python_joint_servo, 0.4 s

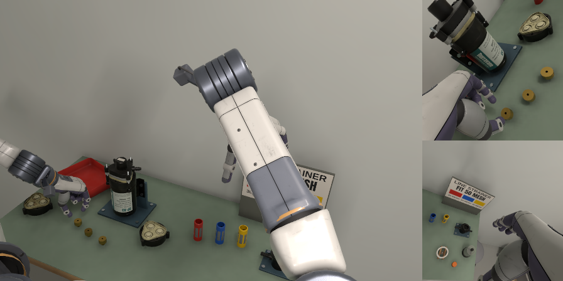R joints 104 53 -69 113 -101 98 -123, 513 -216 474, 0 0 -100, 100 0 0, 96, tips 15 -12 123, 21 106 124, 4 106 125, -13 107 122, -28 104 102. L joints 81 77 -122 120 22 -36 73, 440 326 60, 0 0 -100, -99 16 0, 14, tips 16 -26 124, 16 -68 125, 7 -43 72, -10 -41 63, -21 -39 57. Torso joints 761. Camera 13 -544 875, 66 55 -52, 67 -74 6
right.servo_j([1.820, 0.926, -1.198, 1.974, -1.769, 1.707, -2.152])
right.gripper.move(0.096)
right.move_thumb(0.015, -0.012, 0.123)
right.move_index(0.021, 0.106, 0.124)
right.move_middle(0.004, 0.106, 0.125)
right.move_ring(-0.013, 0.107, 0.122)
right.move_little(-0.028, 0.104, 0.102)
left.servo_j([1.411, 1.342, -2.122, 2.097, 0.377, -0.631, 1.276])
left.gripper.move(0.014)
left.move_thumb(0.016, -0.026, 0.124)
left.move_index(0.016, -0.068, 0.125)
left.move_middle(0.007, -0.043, 0.072)
left.move_ring(-0.010, -0.041, 0.063)
left.move_little(-0.021, -0.039, 0.057)
torso.move(0.761)

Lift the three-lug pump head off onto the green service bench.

left.servo_j([1.426, 1.353, -2.119, 2.108, 0.404, -0.638, 1.252])
left.gripper.move(0.017)
left.move_thumb(0.015, -0.024, 0.125)
left.move_index(0.015, -0.070, 0.126)
left.move_middle(0.006, -0.044, 0.074)
left.move_ring(-0.010, -0.041, 0.066)
left.move_little(-0.021, -0.039, 0.059)
